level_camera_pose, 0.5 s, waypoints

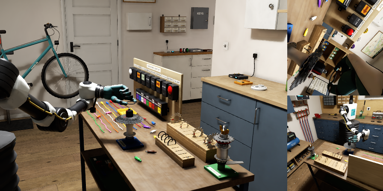R -60 374 1307, 67 14 -73, 74 -1 67, 24, tips 15 19 124, 15 73 125, 7 44 71, -10 40 63, -21 39 57. Base. Camera 581, 0 25 97, 100 -1 0
R485593577567514427574499567024t500500500i500500500m500500500r500500500l500500500 B500500500

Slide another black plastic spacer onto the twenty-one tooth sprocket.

R483601578568508427573501568009t500503500i500497500
